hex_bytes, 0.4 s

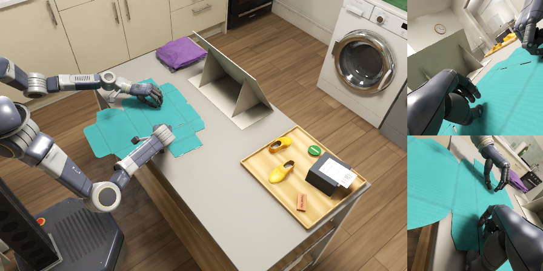R -189 1111 907, -2 99 10, -19 -10 98, 32, tips 15 14 107, 16 78 108, 6 44 74, -10 40 66, -21 39 59. L -219 1089 1116, 58 81 -9, -80 58 12, 11, tips 15 -35 123, 21 -62 125, 4 -61 125, -12 -62 122, -28 -64 109. Base. Camera 1111, 0 76 65, 100 0 0

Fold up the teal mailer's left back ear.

7FB81E7616258C1805B2C81A8107FB8008008008008008008008008008008008008008008008008008008768118197FE8008008008008008008008008008008008007FF801802
